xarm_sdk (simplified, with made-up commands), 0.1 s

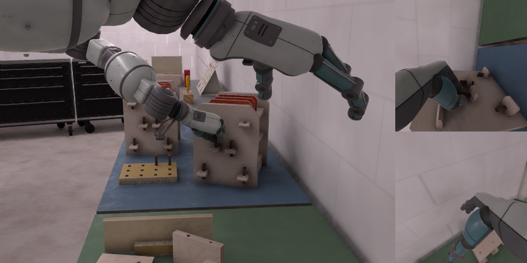R 904 -434 457, 48 51 -72, 73 -69 0, 119, tips 21 -14 152, 34 129 154, 9 130 155. L 857 313 177, 37 68 -64, -91 40 -10, 0, tips 22 -45 152, 25 -68 155, 9 -55 78. Base. Camera 705 -1005 565, 7 96 -26, 100 -7 -1
right.set_servo_cartesian([904.4, -433.8, 457.0, -179.9, -44.2, 46.4])
right.set_gripper_position(850)
right.move_thumb(21.2, -13.8, 151.8)
right.move_index(33.6, 129.0, 154.0)
right.move_middle(9.0, 130.0, 154.6)
left.set_servo_cartesian([857.1, 312.7, 176.5, -170.8, 49.8, -106.4])
left.set_gripper_position(0)
left.move_thumb(22.2, -44.8, 152.4)
left.move_index(24.9, -68.4, 155.2)
left.move_middle(8.8, -55.4, 78.5)
base.move(0.0, 0.0, 0.0)

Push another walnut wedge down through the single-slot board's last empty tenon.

right.set_servo_cartesian([904.6, -433.2, 455.9, -179.9, -44.1, 46.4])
right.move_thumb(21.2, -13.7, 152.1)
right.move_index(33.6, 129.6, 154.0)
right.move_middle(8.9, 130.2, 154.6)
left.set_servo_cartesian([857.1, 313.8, 177.6, -170.7, 49.9, -106.3])
left.set_gripper_position(1)
left.move_thumb(24.0, -57.8, 148.4)
left.move_index(27.2, -53.3, 149.6)
left.move_middle(8.7, -54.9, 79.1)
base.move(-0.1, -0.1, 0.0)
